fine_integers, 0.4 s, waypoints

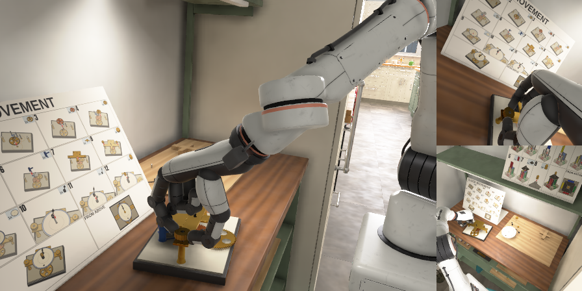R 455 458 62, 7 2 -100, 99 -12 7, 9, tips 24 45 154, 25 87 156, 9 64 89, -14 61 79, -32 59 72. Camera 186 929 390, 40 -87 -29, -90 -44 7
45509,45805,6160,23244,20564,1046,933,2419,4455,15427,2541,8657,15627,930,6378,8914,-1432,6112,7949,-3151,5928,7213

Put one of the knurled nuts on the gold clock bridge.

45436,45797,6143,23519,20115,838,1305,2506,4230,15434,2522,8955,15680,928,6380,8904,-1488,6156,7959,-3096,5927,7208
